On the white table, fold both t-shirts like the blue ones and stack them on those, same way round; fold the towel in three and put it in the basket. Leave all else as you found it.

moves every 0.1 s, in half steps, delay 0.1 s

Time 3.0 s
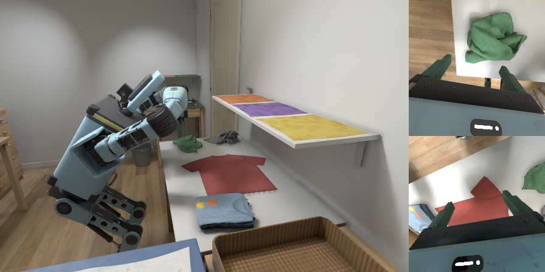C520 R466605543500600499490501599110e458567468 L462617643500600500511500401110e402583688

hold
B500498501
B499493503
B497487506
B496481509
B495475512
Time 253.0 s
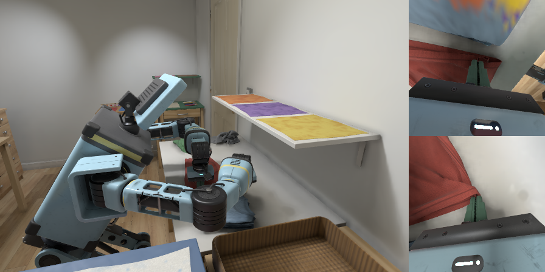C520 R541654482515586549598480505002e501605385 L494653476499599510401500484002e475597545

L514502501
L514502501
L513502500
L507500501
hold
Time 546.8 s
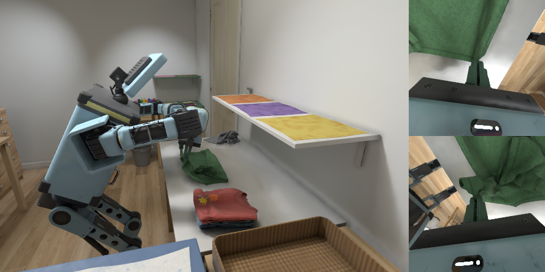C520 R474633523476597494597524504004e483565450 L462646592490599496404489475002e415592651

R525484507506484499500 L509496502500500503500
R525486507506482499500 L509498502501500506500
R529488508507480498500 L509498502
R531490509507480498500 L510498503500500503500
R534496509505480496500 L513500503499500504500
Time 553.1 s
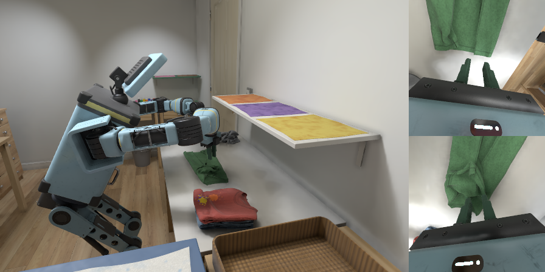C520 R506633526509599509564487575023e484569445 L481634600488599497404488474028e423585645

R473484489504496488500e491480475 L503474512503500490500
R483490492503498492500e494486485 L501484508502500494500
Re498496496
hold
hold
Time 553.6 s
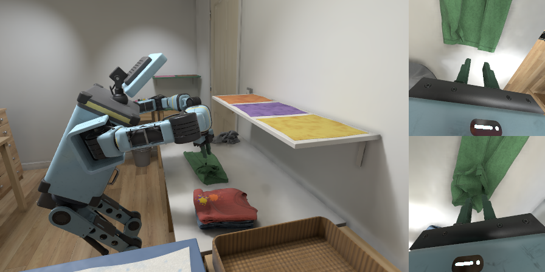C520 R502630524517598512561480577023e482566441 L481630602495600499404494474028e421584647

R499510502499496502495
R498522503500494503500
R500528503500494503495
R500530503499494504500
R499530504501494506496
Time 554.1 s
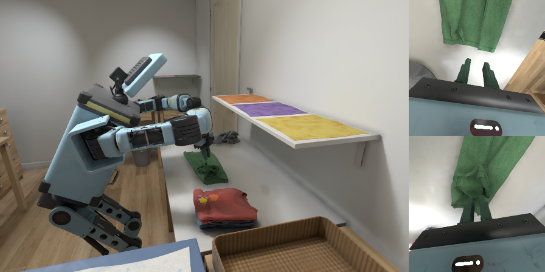C520 R502634525514598513558481579014e483569442 L481630602494600499404494474028e421584647

R498532503502494504500
R499532502502494504497
R500534503500494503500
R502534504500498500497
R502532504500500500500
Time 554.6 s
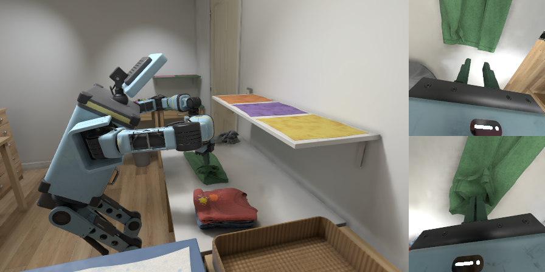C520 R501643526510599514555483582000e484575443 L481630602494600499404494474028e421584647

R500530503
R502530504
R502528504
R503522502
R502512501
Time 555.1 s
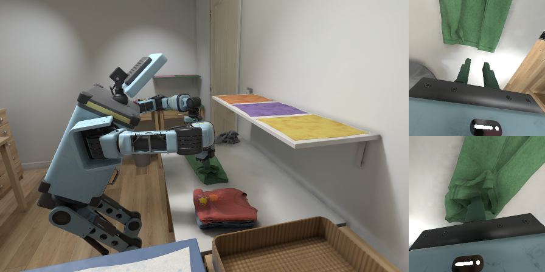C520 R502652527510599514555483582000e485579444 L481630602494600499404494474028e421584647

hold
hold
hold
R500500500
R500500500500500500510
R502500504500500500509
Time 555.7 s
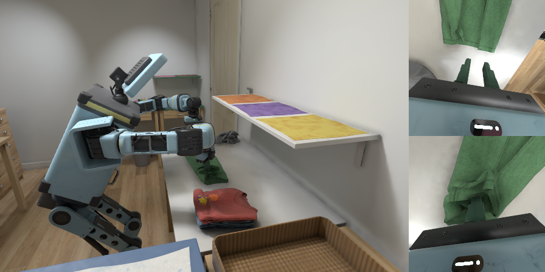C520 R502653527510599514555483582000e485579445 L481630602494600499404494474028e421584647

R505500506500500500518
R504498508e501496508
R505498509500500500522e501492511
R507498511
R507498511502500501511
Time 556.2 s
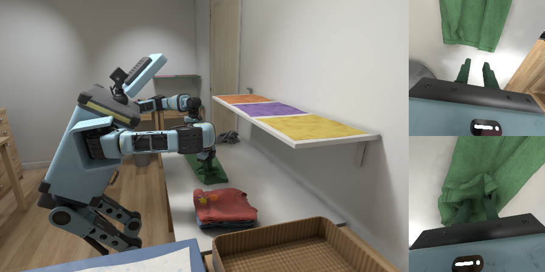C520 R503652529510599514555483582030e485579447 L481630602494600499404494474028e421584647

R505498509
R505498509500500500511
R507498511
R507498511500500500510
R507498511
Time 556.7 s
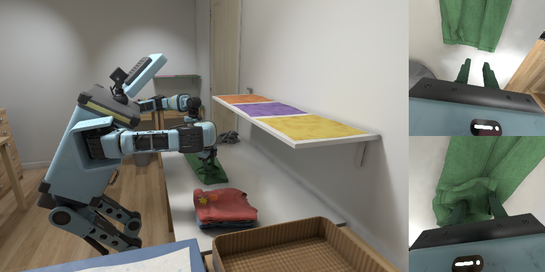C520 R505652532509599514555483582062e486579450 L481630602494600499404494474028e421584647

R507498508500500500508
R507498508
R505498506
R502498504
hold
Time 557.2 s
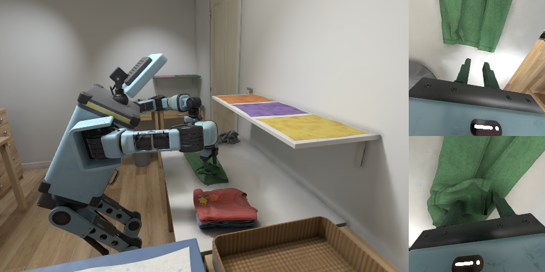C520 R506651534509599514555483582070e486579452 L481630602494600499404494474028e421584647

hold
R500484500
R500468500501502498500
R500462500500504497500
R499460502500506497495
R496458505501514498500
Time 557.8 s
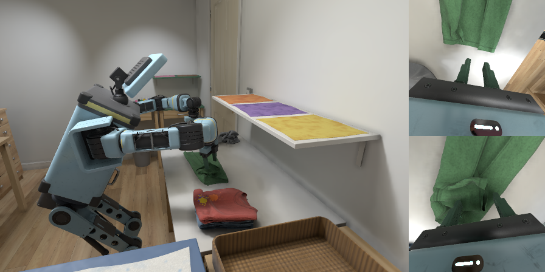C520 R506644534511598514556482581070e485575451 L481630602494600499404494474028e421584647

R494458508501520496495
R486460512501522496500
R479462517501522496495
R477464520501522496500
R474466523501522496495
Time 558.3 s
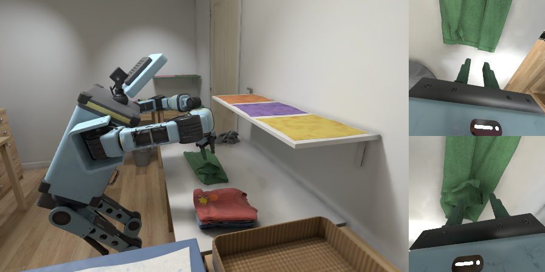C520 R503633537517598513570479568055e484568454 L481630602494600499404494474028e421584647

R472472524501520496500e493468525
R474478520501518496500
R483488512
hold
hold
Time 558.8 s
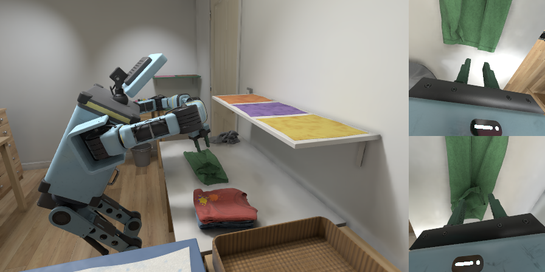C520 R497627542522597511578476557050e483563459 L481630602494600499404494474028e421584647

hold
R503500502502510501500 L496500495500494497500
R504500505503520502497 L493500489499486494500
R504500505503522502500 L490500487501482493500
R505500506503522502500 L491500485501482493503
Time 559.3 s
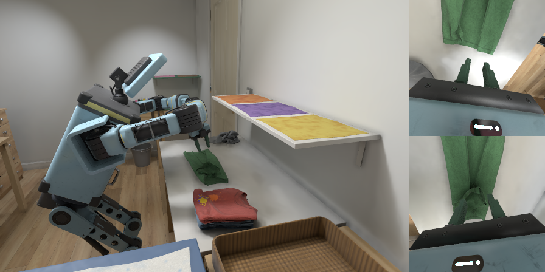C520 R498627543522597510585476547047e483563460 L480630600498600498406498466028e420584648

R505502506506524502500 L492500484501482493500
R505502506506526502500 L491500483501480493500
R505502506505528504500 L489500481501480493500
R504502508505528504497 L492500481501478493500
R504502508505528504500 L490500480499478492500e496492502
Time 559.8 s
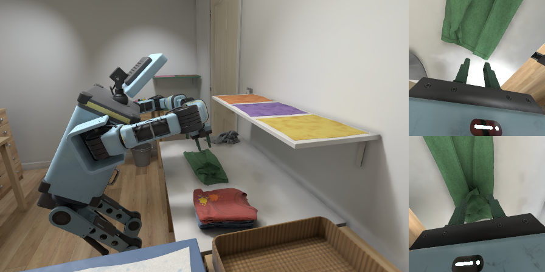C520 R499628544522597509594477523044e483564463 L477630595505600500414504448031e419584649

R505502509505530504500 L490500477499478492500
R504502508505530504500 L492500478501478493500
R503504510505530504500 L490502477501476493500
R503504510506530502500 L491500475500476490500
R503504510506532502496 L491500475500476490500
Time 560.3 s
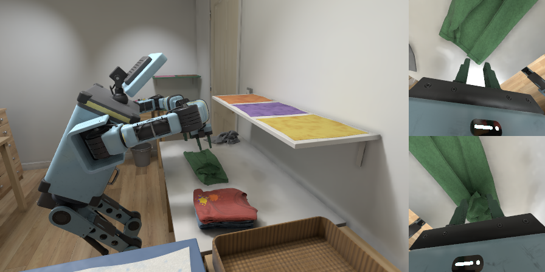C520 R500629547521598507598479494044e483564466 L475630588513599502429511431031e420583648

R501504511505532504500 L492500474499476492500
R500504513505532504500 L494500472499476492500
R501504511505532504500 L494500472499474492500
R500506510505532504500 L491500473499474492500
R499506512505532504500 L492502471496472492500
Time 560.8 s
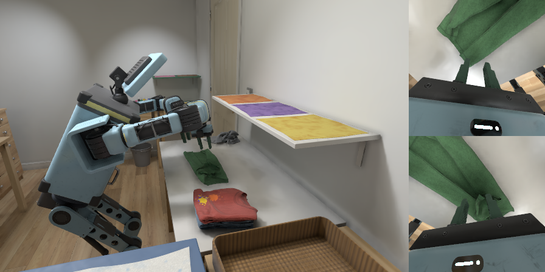C520 R500630550519598505592484463040e483565471 L473630581521598506449516416031e423584645

R499506512505532504497 L493504469493470492500
R499508512505532504500 L496506469492470491500e518498483
R497510513505532504500e497500518 L494508468492470491500
R497510513505530504500 L494508468493472492500
R499508514505530504500 L496510466492472494500
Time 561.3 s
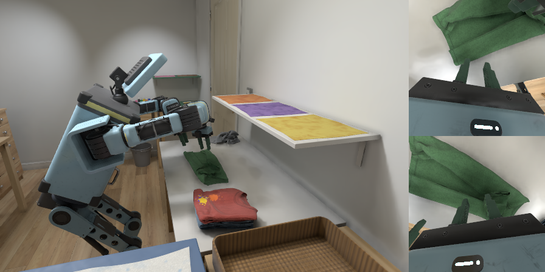C520 R500632554517598504576489437037e482566475 L471632572527596506476513404031e428584641

R497512513504530505500 L496512466492472494500
R499512514505530504500 L496514466493472492500
R497514513505528504497 L496514466493474492500
R497514513505528504500 L497512468493474492500
R497512513505528504500 L497514468495474494500
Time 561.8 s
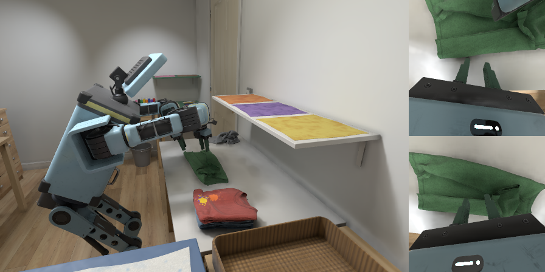C520 R499636557515599504556495417034e482569479 L470635563532594508503507400031e435588634

R500512513505526504500 L497514468495476494500
R500512513502524504500 L499512469495478494500
R497512513502524504500 L499514472494478495500
R497510513503522502500 L498514473494478495500
R499510512503520502500 L500512474495482494500
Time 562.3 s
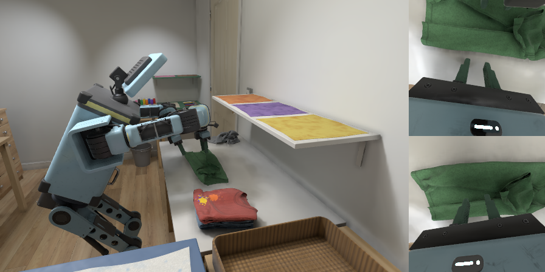C520 R498639561512599503535499406034e481572483 L469639555535593511525501403031e441593625

R499506504502512501500 L499506484498490496500
hold
R500500500
hold
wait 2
B500502500
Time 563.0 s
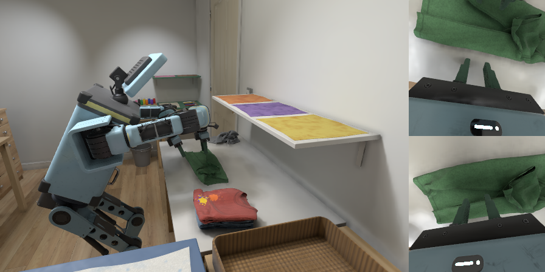C520 R498640562512599504530500405034e481572484 L469640553536593511530500404031e442594623

B501506499
B503512498
R500500503 B505518498
B506523497
B507527496
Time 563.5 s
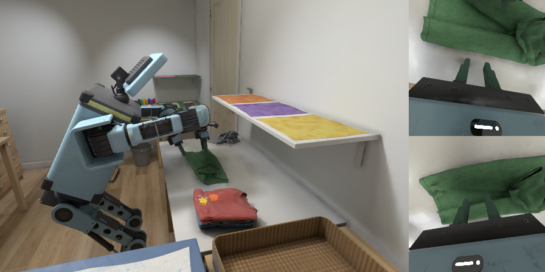C520 R499640568512599504529500404034e481572491 L470640560536593511529500404031e443594631

B508530496
B509532496
B510534495
B510535495
B509534495
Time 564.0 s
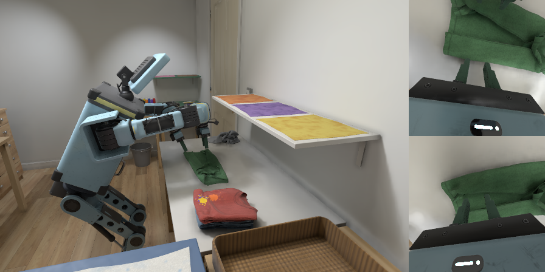C520 R500640585512599503528500404034e481572508 L471640577536593510527500404031e445594648

B508532495
B507529496
B506525497
B506520497
B504514498
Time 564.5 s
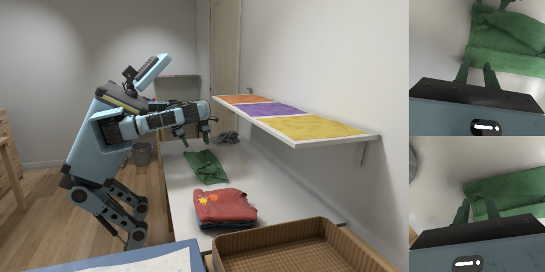C520 R501640599512599503526500403034e481572522 L472640591536593510526500403031e447594663

B502509499
hold
hold
hold
hold
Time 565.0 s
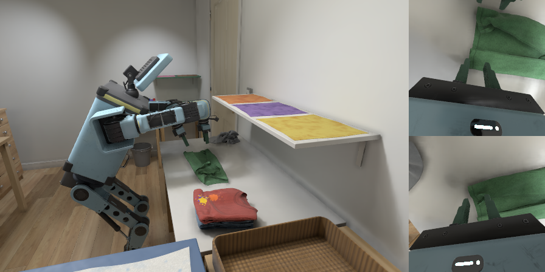C520 R501640601512599503526500403034e481572524 L472640593536593510526500403031e448594665

hold
R500502500 L500502500
R501514498500500503500 L504512498499500504500
R501526496499500504500 L505526496498500506500
R502534494498500506500 L505534496498500509500
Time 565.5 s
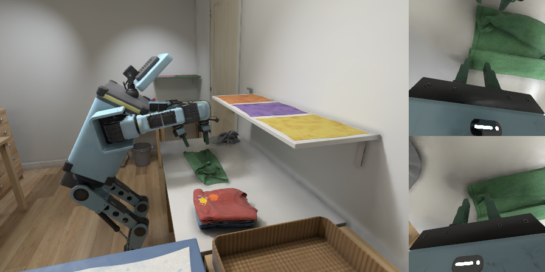C520 R501643600510599503526500403034e481574524 L473643592534594509526500403031e447595665

R502536497497500508500 L505538496497500510500
R501540498498500509500 L504538498498500509500
R501540498499500507500 L503538500497500508500
R498536499498500506500 L501536498497500508500
R500530500499500504500 L500530500
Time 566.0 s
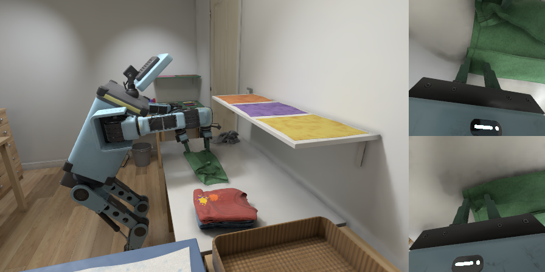C520 R502653600503600501526500403034e481581526 L474653592526596507526500403031e446602665

R500518500500500503500 L498516499499500502500
R500504500499500502497 L500506500
R500500500500500500496
R500500500500500500490 L499500502
R500500500500500500503
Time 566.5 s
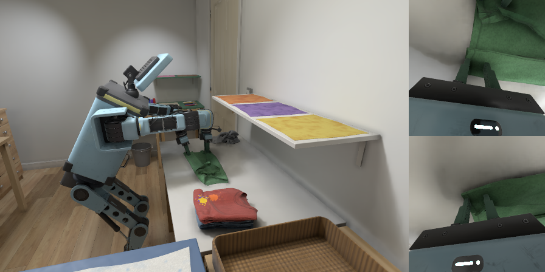C520 R502655600502600500526500403023e481583526 L473655592525597507526500403031e446603665

hold
R500500500
hold
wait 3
R500500497
hold
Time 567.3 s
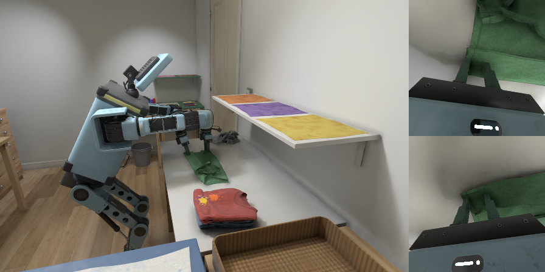C520 R502655599502600500526500403033e481583526 L473655592525597507526500403031e446603665

hold
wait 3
R500504500 L500502500
R500506500 L502504501
R500506500
R500506500500500500496 L501502498502500501497
